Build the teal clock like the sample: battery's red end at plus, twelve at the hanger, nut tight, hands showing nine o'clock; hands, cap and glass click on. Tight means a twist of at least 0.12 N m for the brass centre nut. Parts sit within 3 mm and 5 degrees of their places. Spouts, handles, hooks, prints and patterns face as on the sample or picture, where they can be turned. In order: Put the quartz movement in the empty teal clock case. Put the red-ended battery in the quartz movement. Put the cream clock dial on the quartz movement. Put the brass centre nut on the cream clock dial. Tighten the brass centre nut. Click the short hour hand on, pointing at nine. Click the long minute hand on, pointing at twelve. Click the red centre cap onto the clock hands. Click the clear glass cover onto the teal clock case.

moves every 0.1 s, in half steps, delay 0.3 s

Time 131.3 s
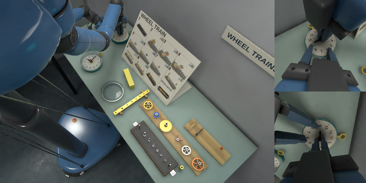C562 R467732484500600500578500562011e452667406 L456733487573567486481500402050e371671432

R500510500
R500518500
R500524500
R500526500
R500528500
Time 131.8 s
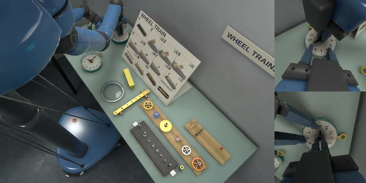C562 R467733484500600500578500562011e452667406 L456733487573567486481500402050e371671432

hold
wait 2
R500518500
R500510500
R500504500
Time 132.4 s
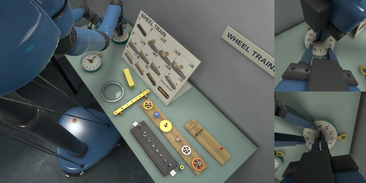C562 R467733484500600501578499563011e452667406 L456733486573567486481501402050e371671432

R500498500
hold
R500498500
hold
